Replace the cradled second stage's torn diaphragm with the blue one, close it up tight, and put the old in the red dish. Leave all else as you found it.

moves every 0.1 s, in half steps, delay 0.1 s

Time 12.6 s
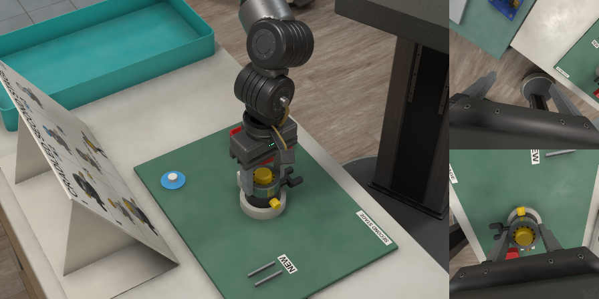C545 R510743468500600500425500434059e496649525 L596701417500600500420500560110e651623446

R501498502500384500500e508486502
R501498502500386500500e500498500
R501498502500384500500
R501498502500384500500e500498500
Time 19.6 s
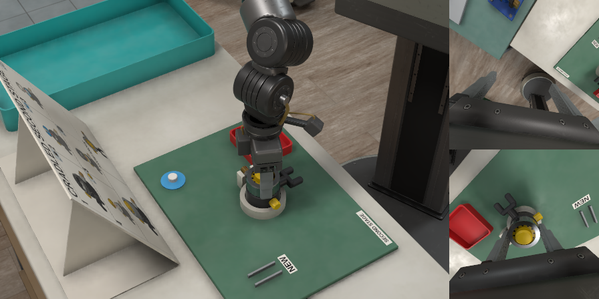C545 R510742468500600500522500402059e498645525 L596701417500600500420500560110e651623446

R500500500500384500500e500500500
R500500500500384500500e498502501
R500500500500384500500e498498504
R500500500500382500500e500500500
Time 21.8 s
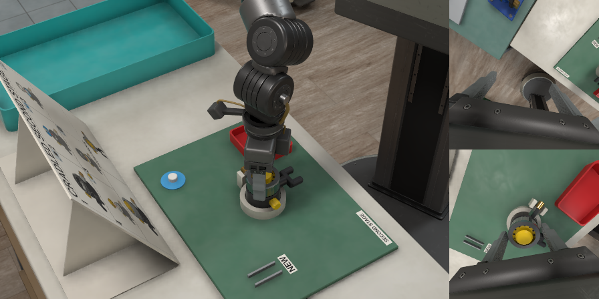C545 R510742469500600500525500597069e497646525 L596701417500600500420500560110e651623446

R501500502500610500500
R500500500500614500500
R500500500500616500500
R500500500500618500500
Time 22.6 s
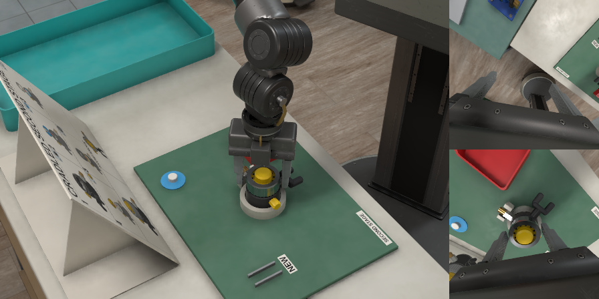C545 R510742468500600500597500475069e493654525 L596701417500600500420500560110e651623446

R500500500500616500500e502500499
R500498500500616500500e504492499
R500500500500618500500e502498499
R500500500500616500500e500500500
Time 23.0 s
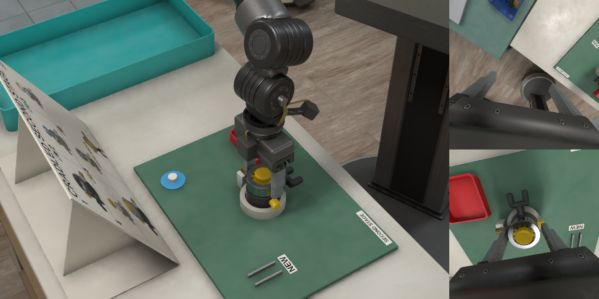C545 R510742468500600500546500411069e493654525 L596701417500600500420500560110e651623446

R500500500500616500500e500500500
R500500500500618500500e500502500
R500498500500616500500e501496502
R501500502500616500500e500500500
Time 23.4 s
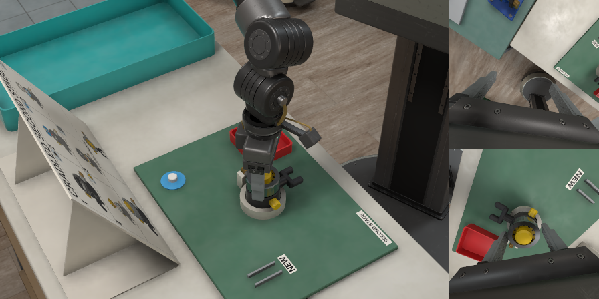C545 R510742468500600500465500406069e493654525 L596701417500600500420500560110e651623446

R500498500500616500500e500500500
R500500500500616500500e500500500
R500500500500618500500e498504501
R501500502500618500500e498502501
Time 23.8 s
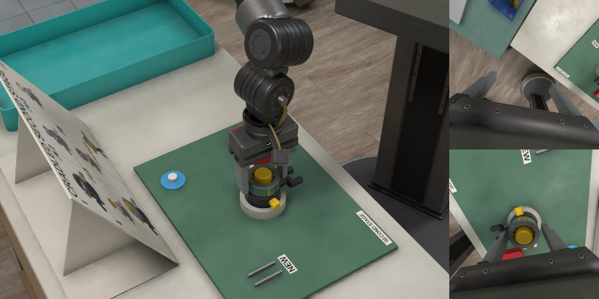C545 R510742468500600500407500462069e493654525 L596701417500600500420500560110e651623446

R500500500500606500500e498504501
R500500500500584500500
R500500500500556500500
R500500500500526500500
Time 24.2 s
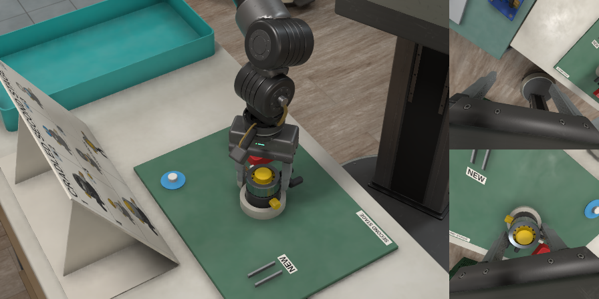C545 R510742468500600500406500535069e493655525 L596701417500600500420500560110e651623446

hold
hold
hold
R498500501500500500460
R498500501500498500460
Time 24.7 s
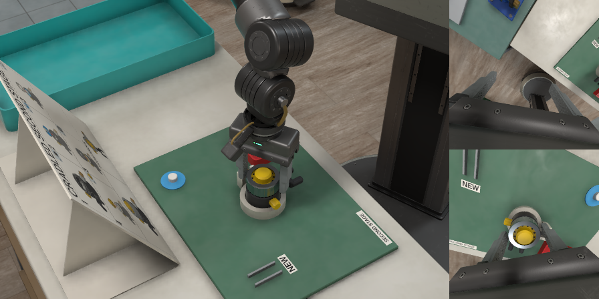C545 R510742468500600500411500546069e492656524 L596701417500600500420500560110e651623446

R500500500500490500460
R500498500500478500500
R500498500500444500490e506484501
R500498500499406498490
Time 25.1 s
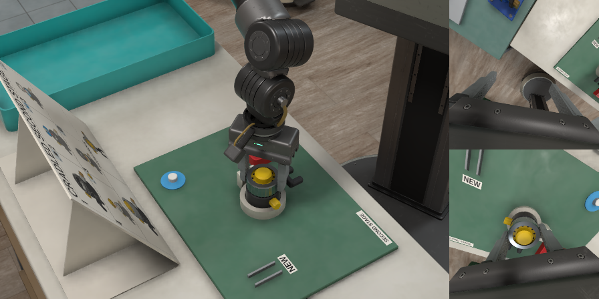C545 R510742468500600500406499535059e492656524 L596701417500600500420500560110e651623446

R501498502500386500490e513472501
R501498502500382500500
R500498500500384500500e517470500
R500498500500386500500
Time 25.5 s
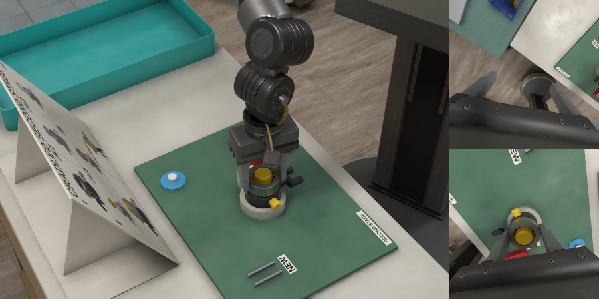C545 R510742468500600500409500458059e494651525 L596701417500600500420500560110e651623446

R500498500500384500500
R500498500500384500500
R500498500501384502500e513484501
R498498501499384503500e504494499
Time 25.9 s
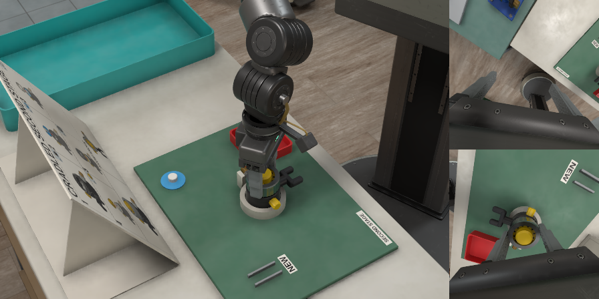C545 R510742468500600500471500404059e497646525 L596701417500600500420500560110e651623446

R498498501500384500500e498500501
R498498501500382500500e498500501
R498500501500382500500e500500500
R500498500500382500500e500500500
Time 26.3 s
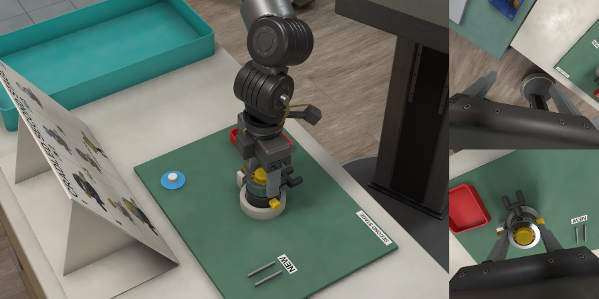C545 R510742468500600500551500414059e498645525 L596701417500600500420500560110e651623446

R500498500500384500500e500500500
R500498500500384500500e501498502
R500498500500384500500e501498502
R500498500500382500500e500500500
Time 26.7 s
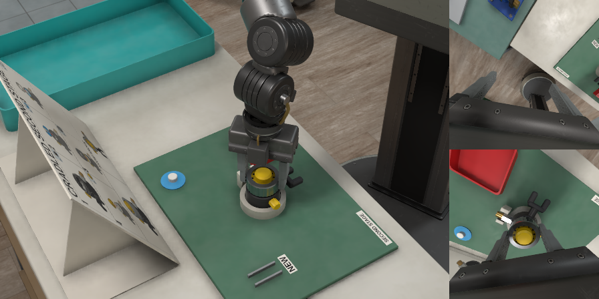C545 R510742468500600500598500480059e498645525 L596701417500600500420500560110e651623446

R500498500500384500500e498498501
R500500500500384500500e497500502
R500500500500382500500
R500498500500384500500e501496502
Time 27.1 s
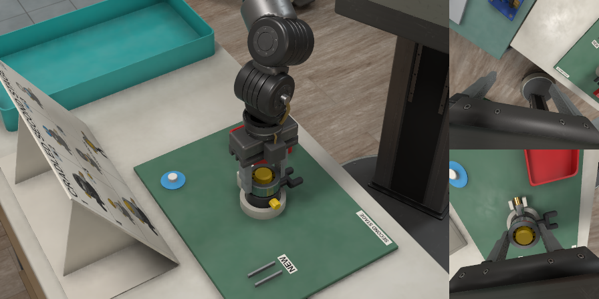C545 R510742468500600500580500559059e498645525 L596701417500600500420500560110e651623446

R500498500500388500500e494504502
R500498500500398500500
R500500500500436500500
R500498500500474500500
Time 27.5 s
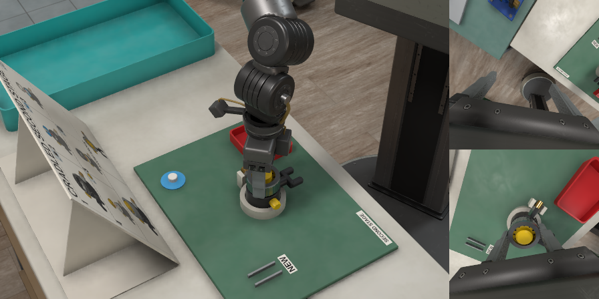C545 R510742468500600500519500598059e498644525 L596701417500600500420500560110e651623446

hold
hold
R500500500500500500510
R501500502500504500500
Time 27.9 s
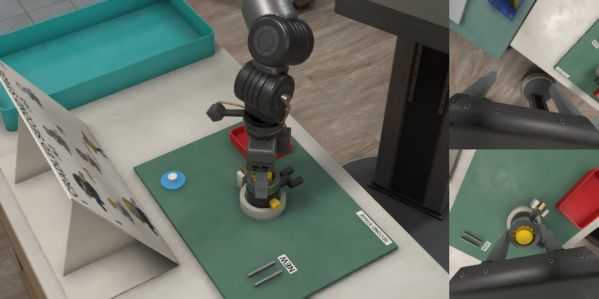C545 R510742468500600500514500599059e499644525 L596701417500600500420500560110e651623446

R501498502500526500500
R500500500500552500500
R500500500499582498500
R498500501500604500500
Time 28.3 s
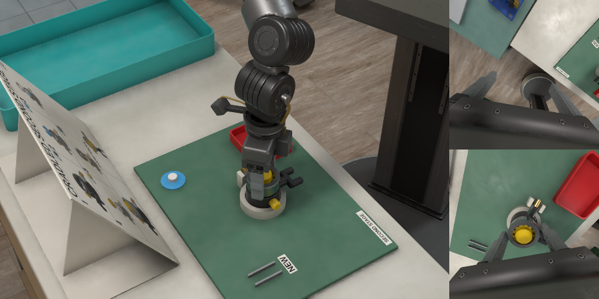C545 R510742468500600500538500592069e498645525 L596701417500600500420500560110e651623446

R498500501500614500500
R500500500500616500500
R500500500500618500500
R500500500500614500500
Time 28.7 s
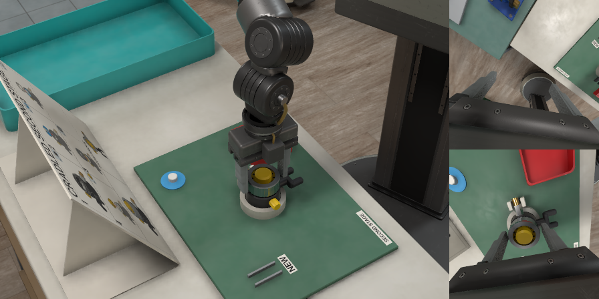C545 R510742468500600500593500536069e494650525 L596701417500600500420500560110e651623446

R501500502500616500500e494514499
R500500500500618500500e499506498
R500500500500616500500e502498499
R500500500500616500500e502500499
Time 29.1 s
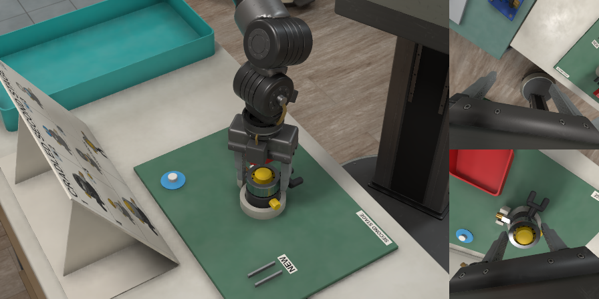C545 R510742468500600500589500455069e492654525 L596701417500600500420500560110e651623446

R501500502500616500500e502500499
R501500502500618500500e502500499
R500498500500618500500e500500500
R500500500500616500500e502498499
